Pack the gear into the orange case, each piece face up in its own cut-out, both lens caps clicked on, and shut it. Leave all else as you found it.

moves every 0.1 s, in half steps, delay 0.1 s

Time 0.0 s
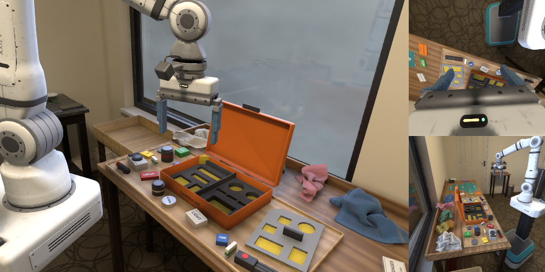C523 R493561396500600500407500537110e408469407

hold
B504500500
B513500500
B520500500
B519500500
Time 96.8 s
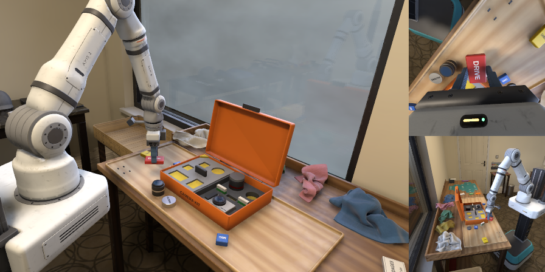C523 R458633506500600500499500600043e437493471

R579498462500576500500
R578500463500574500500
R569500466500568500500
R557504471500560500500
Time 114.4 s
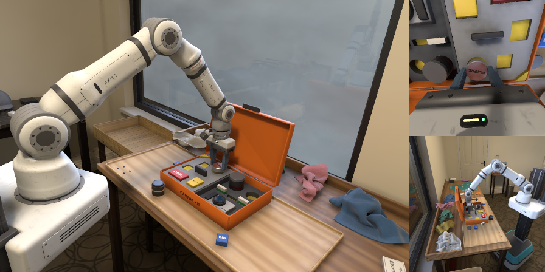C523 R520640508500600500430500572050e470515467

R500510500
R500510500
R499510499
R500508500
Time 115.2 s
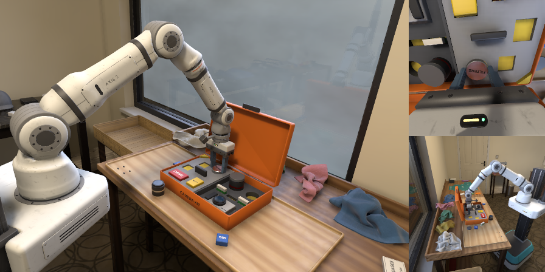C523 R520643508500600500430500572050e471517468

R499502499500498500508
hold
hold
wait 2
R499486501
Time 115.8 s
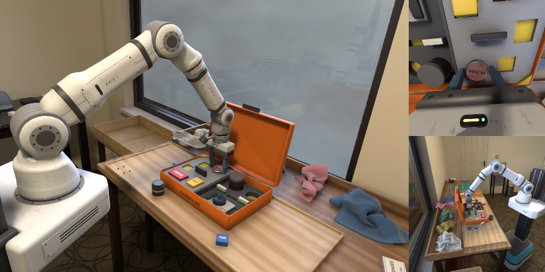C523 R520643508500600500430500571058e471517468

R496470507
R480444528500498500500
R462430550500494500500
R439442577500490500500
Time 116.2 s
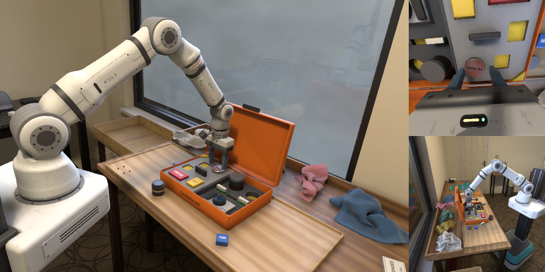C523 R518637511500600500429500571058e468514468

R427468596500490500500
R421488606500490500500
R419500605499490501500
R430520590500490500500
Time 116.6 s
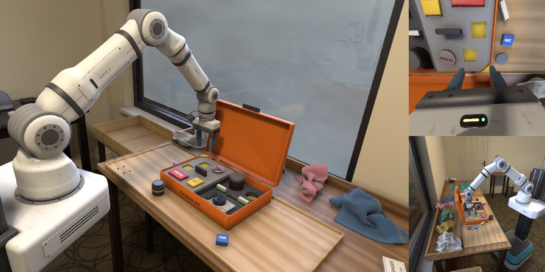C523 R504629530500600500424500565058e458510476

R445542571501492501500
R469564542501494501500
R487574517
R496560504
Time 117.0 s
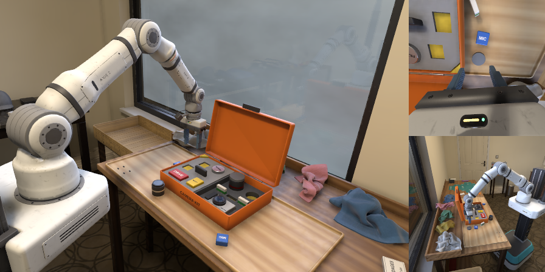C523 R492637545500600499421500561058e453519486

R500534500
R501514499
hold
R499500499
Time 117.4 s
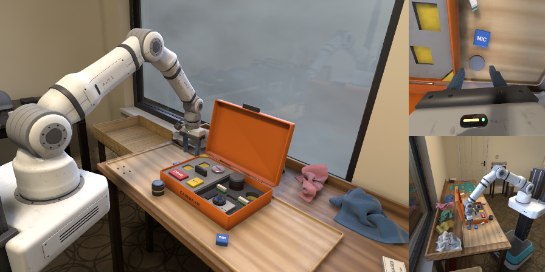C523 R491646546500600500420500561058e454524489

hold
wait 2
R500502500
R500508500
R500522500
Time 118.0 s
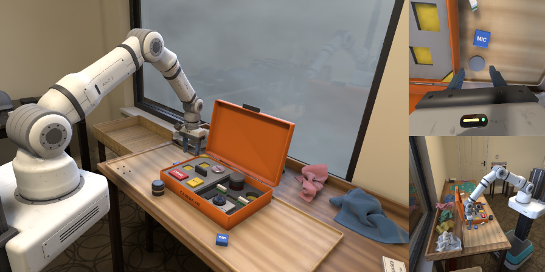C523 R491646546500600500420500561058e454524489

R500532500
R500536500
R500534500
R499526499
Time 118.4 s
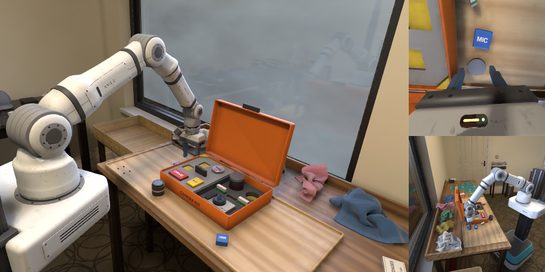C523 R491653546500600500420500561058e455528491

R500514500500500500460
R500504500500500500460
R500500500500500500460
R500500500500500500460
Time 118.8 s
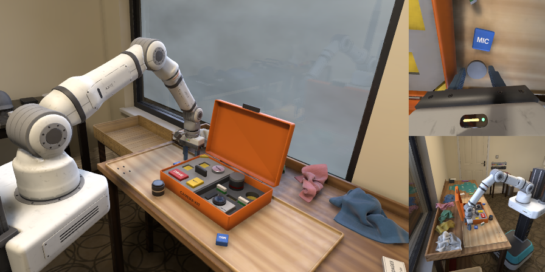C523 R491656546500600500420500561049e456531492

R500500500500500500490
R501500499500500500490
R501500499500500500490
R500500500500500500490
hold
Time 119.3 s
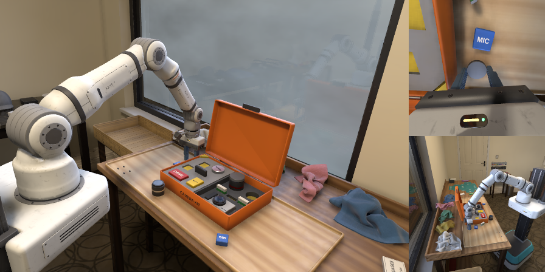C523 R491656546500600500420500561046e456531492

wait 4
R499486499
R499468499
R498436496
R494410486
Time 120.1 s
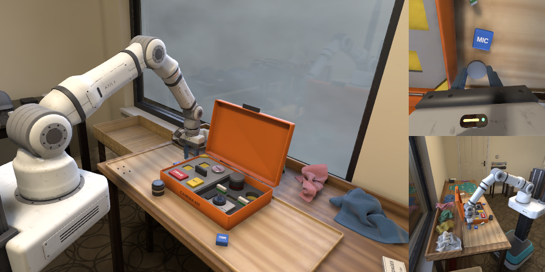C523 R491653546500600500420500561046e456529491

R481404455
R466416425
R452448396
R444478378
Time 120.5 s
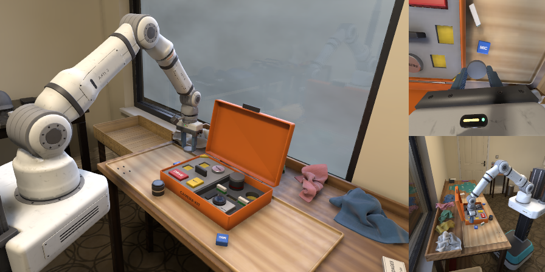C523 R487634537500600500420500561046e451511482

R443494371
R443498371
R440500371
R441502375
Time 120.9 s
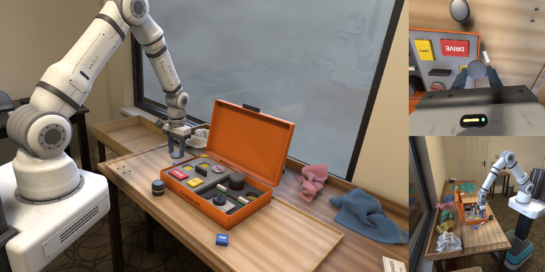C523 R475632510500600500420500561046e446496469

R449502387
R458506407
R474524443
R488542475
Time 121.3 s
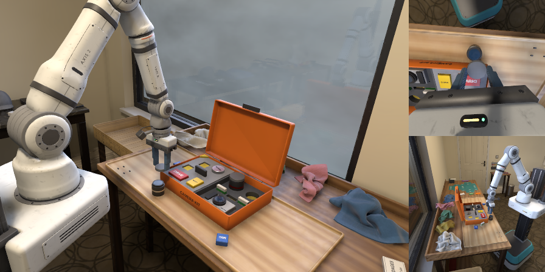C523 R465632486500600500420500561046e443488459

R497544494
R500534500
R500518500
hold
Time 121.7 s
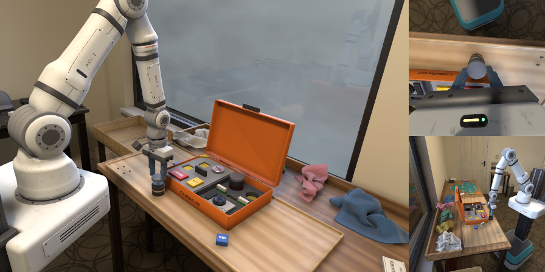C523 R463641482499600499420500561046e447493464

hold
hold
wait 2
R501504501501500499500
R503506500
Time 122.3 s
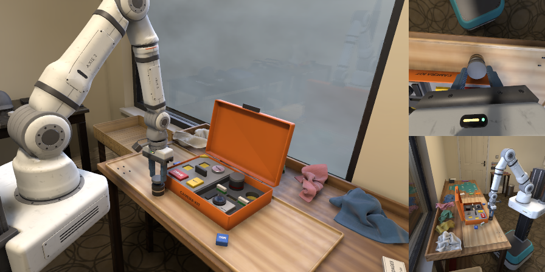C523 R463641483500600500420500561046e448493464

R501508499
R500510500
R500510500
R500508500
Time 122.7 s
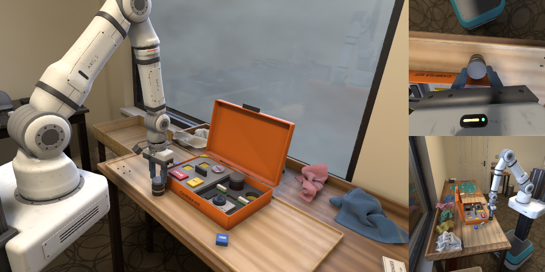C523 R463643483500600500420500561046e449495465

R500508500
R500508500
R500506500
hold
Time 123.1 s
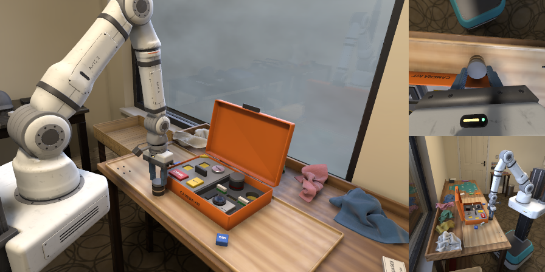C523 R463645483500600500420500561046e450496466

hold
hold
R500506500
R500510500
R500514500
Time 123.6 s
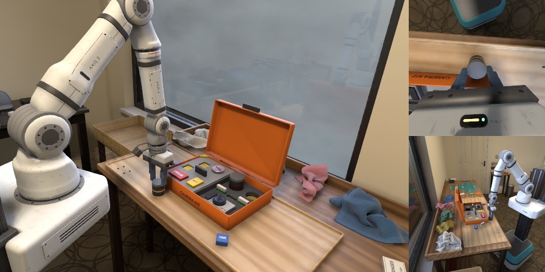C523 R463645483500600500420500561046e450497467

R500518500
R500520500
R500524500
hold
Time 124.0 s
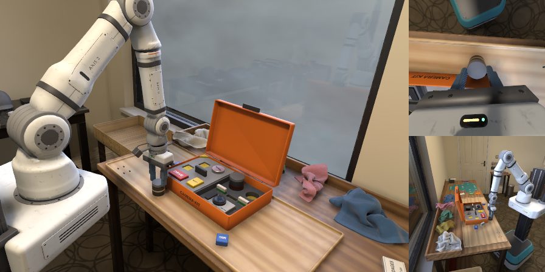C523 R463646483500600500420500561046e450497467

hold
R500512500
R500502500500500500511
hold
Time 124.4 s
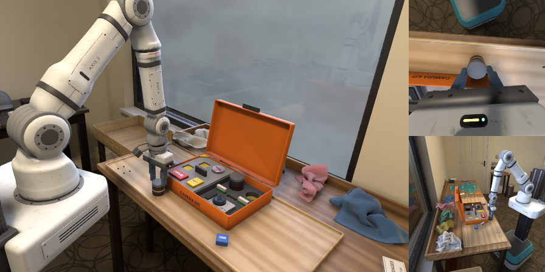C523 R463646483500600500420500561047e450497467

R500500500
hold
R500500500
R499510499
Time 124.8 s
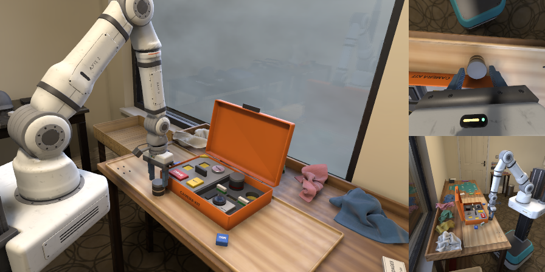C523 R463646483500600500420500561058e450497467

R500518500499500501500
R500522500
R500520500500500500460
R500512500500500500460
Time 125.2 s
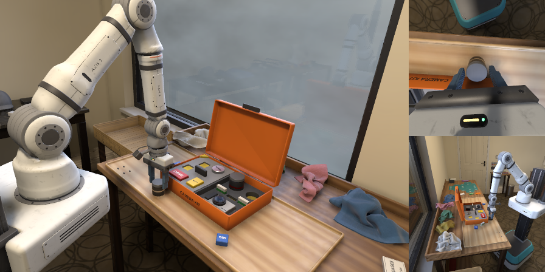C523 R463649483500600500420500561058e452499469

R500504500500500500460
R500500500500500500460
R499500499500500500490
R500500500500500500490
R500500500500500500490
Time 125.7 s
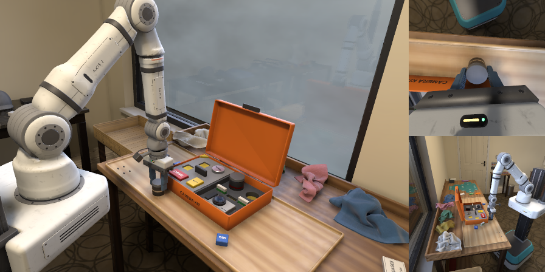C523 R463650483500600500420500561047e453501470

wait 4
R500490500
R500474500
R501442499
R507416498
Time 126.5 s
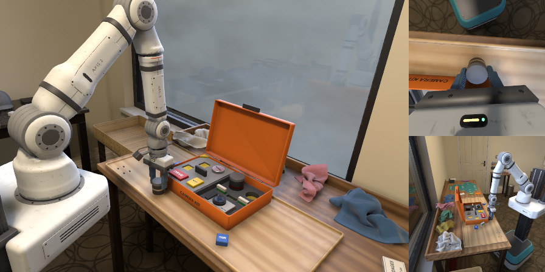C523 R463648483500600500420500561047e452499468

R532402497500496500500
R562408495500492500500
R596432491500488500500
R617460488499486501500
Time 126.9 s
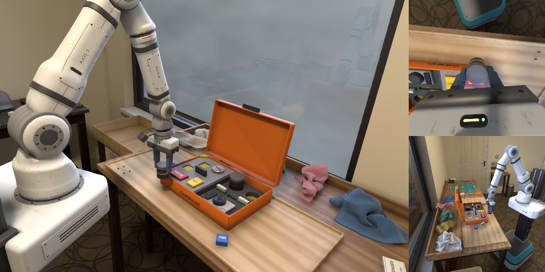C523 R470629482500600500419500558047e444486455

R630482489500486500500
R634494488499484499500
R633500486499484499500
R634502488500484497500
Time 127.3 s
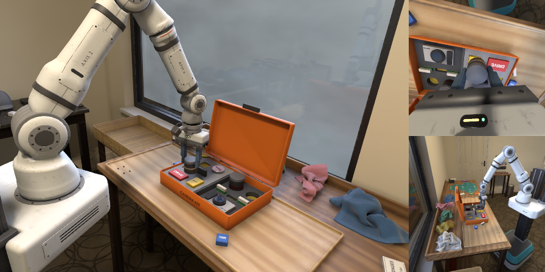C523 R496624480499600500413499549047e454489449

R633502489501486499500
R633500489500486500500
R631500488499484499500
R628506488500484497500
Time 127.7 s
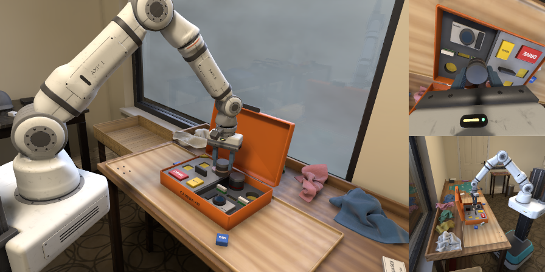C523 R525624478499600500408499539047e468499447

R610522490500486497500
R585542494501490499500
R548564498501494499500
R520576499
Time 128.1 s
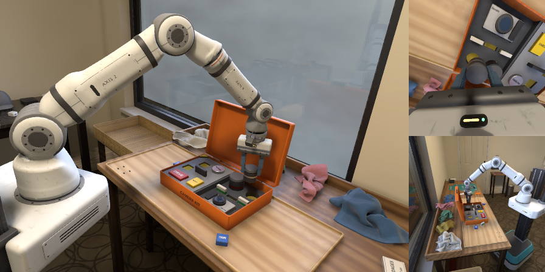C523 R548628476499600500404499529047e481514447

R503560500
R500534500
R499512501
hold
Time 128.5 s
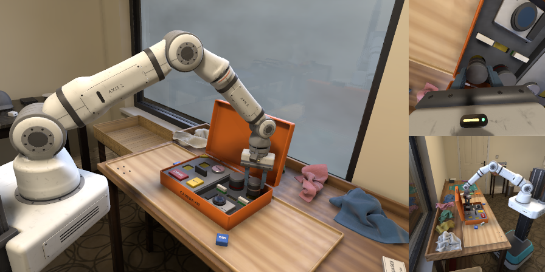C523 R551640476500600500404500528047e486522448

hold
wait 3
R500502500500498500500
R499506499
R499510499497498500500
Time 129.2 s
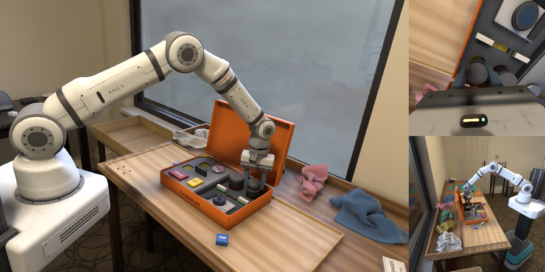C523 R551641476500600500404500528047e486523448

R500510500
R499508501500500500500
R500508500
R500508500
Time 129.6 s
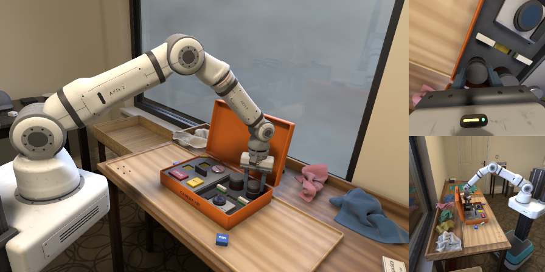C523 R551643476500600499404500527047e487524449

R500510500
R500510500
R499508499
R500508500
